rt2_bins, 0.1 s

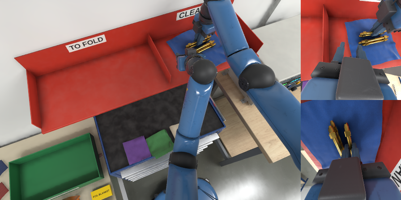R 767 -245 366, 7 1 -100, 99 10 7, 10. L 684 -121 407, 77 -20 -61, -25 -97 0, 38. Base. Camera 280 177 991, 42 -15 -90, -38 -93 -2

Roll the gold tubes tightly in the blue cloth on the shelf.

0 128 128 127 128 128 128 255 128 128 128 128 128 128 152 128 128 128
